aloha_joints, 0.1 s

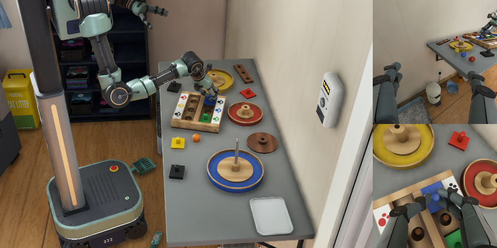R joints 0 18 105 26 -77 60, 513 -283 65, 43 16 -89, 54 -83 11, 9, tips 0 -14 145, 12 13 146, -12 12 146. L joints -8 44 85 119 -52 -4, 516 335 138, 61 -72 -34, -78 -62 -8, 126, tips 0 75 145, 12 -74 147, -12 -74 147. Torso joints 824. Base. Camera -224 -1722 1213, 31 71 -63, 92 -40 0
[-0.133, 0.773, 1.476, 2.072, -0.910, -0.074, 1.00, 0.000, 0.075, 0.145, 0.012, -0.074, 0.147, -0.012, -0.074, 0.147, -0.007, 0.316, 1.827, 0.458, -1.350, 1.051, 0.07, 0.000, -0.014, 0.145, 0.012, 0.013, 0.146, -0.012, 0.012, 0.146, 0.824, 0.000, 0.000, 0.000]

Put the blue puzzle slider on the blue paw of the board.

[-0.134, 0.774, 1.477, 2.073, -0.910, -0.075, 1.00, 0.000, 0.075, 0.145, 0.012, -0.074, 0.147, -0.012, -0.074, 0.147, 0.003, 0.354, 1.785, 0.550, -1.332, 1.055, 0.00, 0.000, -0.007, 0.142, 0.012, 0.007, 0.144, -0.012, 0.007, 0.144, 0.824, 0.000, 0.000, 0.000]
